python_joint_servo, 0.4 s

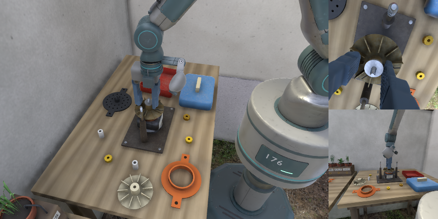R joints 62 28 111 0 41 -81, 263 -443 122, 0 1 -100, -32 95 1, 40. Torso joints 163. Base. Camera 711 -124 620, -61 -38 -69, -52 85 0
arm.servo_j([1.089, 0.486, 1.944, 0.002, 0.714, -1.415])
arm.gripper.move(0.040)
torso.move(0.163)
base.move(0.000, 0.000, 0.000)

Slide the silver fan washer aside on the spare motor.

arm.servo_j([1.089, 0.487, 1.940, 0.002, 0.718, -1.415])
arm.gripper.move(0.000)
